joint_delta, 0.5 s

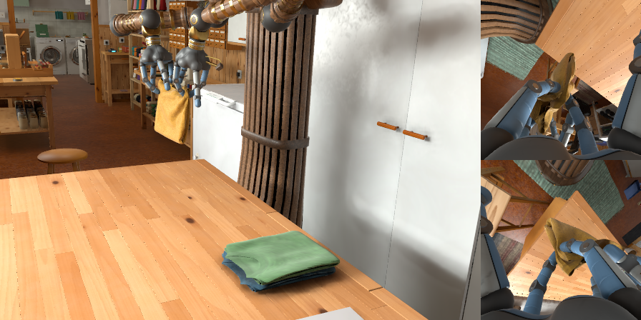R joints 32 82 -89 125 86 -82 12, 494 41 1147, -5 24 -97, 18 96 23, 195, tips 0 -142 158, 12 -1 176, 0 120 173, -12 1 175. L joints 70 105 -101 143 92 -55 -30, 456 200 1157, 7 -27 -96, 21 95 -25, 195, tips 0 151 152, 13 -1 178, 0 -121 173, -10 1 176. Torso joints 473. Base. Camera 1270 1852 1440, -52 -81 -28, -84 53 3

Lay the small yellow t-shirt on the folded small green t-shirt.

R509497496539482496574500t500500500i487501492r512499492 L497501498504510501461500t500500500i487502492m500500500r513499492 T501 B500500500
